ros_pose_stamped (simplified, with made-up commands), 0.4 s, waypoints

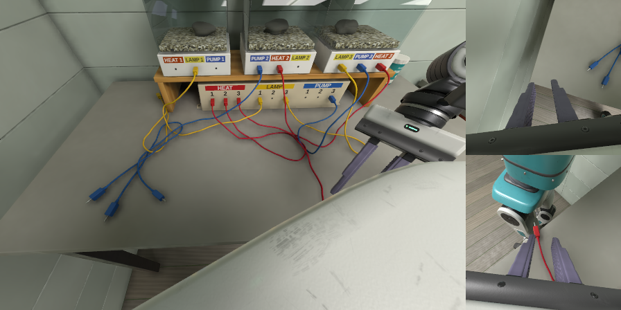R 164 -305 103, -18 58 -80, 95 30 0, 31. L 416 379 215, 38 0 -93, 0 -100 0, 30. Base. Head -27 51. Camera 138 -34 415, 56 -29 -78, -45 -89 0
right_pose: {position: {x: 0.1642, y: -0.3055, z: 0.1031}, orientation: {x: -0.562, y: -0.763, z: -0.189, w: 0.258}}
right_gripper: {position: 0.0314}
left_pose: {position: {x: 0.4156, y: 0.3794, z: 0.2154}, orientation: {x: -0.981, y: 0.000, z: -0.192, w: 0.001}}
left_gripper: {position: 0.0304}
base: {forward: 0.0000, left: 0.0000, turn_left: 0.000}
head: {pan: -0.472, tilt: 0.891}

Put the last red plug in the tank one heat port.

right_pose: {position: {x: 0.1366, y: -0.2631, z: 0.0650}, orientation: {x: -0.418, y: -0.845, z: -0.148, w: 0.298}}
left_pose: {position: {x: 0.4156, y: 0.3793, z: 0.2152}, orientation: {x: -0.981, y: 0.000, z: -0.192, w: 0.001}}
base: {forward: -0.0001, left: 0.0000, turn_left: 0.000}
